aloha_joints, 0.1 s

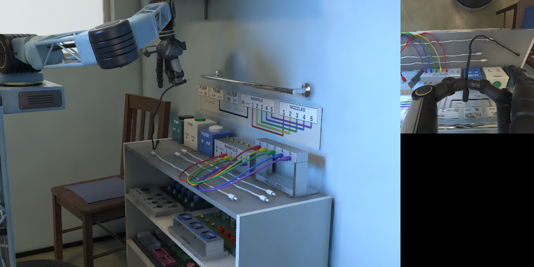R joints 76 87 108 125 95 -96 149, 583 -154 302, 18 0 -98, 15 99 3, 0, tips 0 -12 159, 30 95 176, 0 9 160, -30 94 176. Torso joints 541. Camera -270 -1702 491, 52 83 -21, 85 -53 0
[1.334, 1.516, 1.888, 2.187, 1.658, -1.676, 2.592, 0.00, 0.000, -0.012, 0.159, 0.030, 0.095, 0.176, 0.000, 0.009, 0.160, -0.030, 0.094, 0.176, 0.541]

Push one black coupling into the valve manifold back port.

[1.352, 1.554, 1.805, 2.131, 1.632, -1.685, 2.513, 0.00, 0.000, 0.007, 0.145, 0.030, 0.095, 0.176, 0.000, -0.021, 0.138, -0.030, 0.095, 0.176, 0.542]
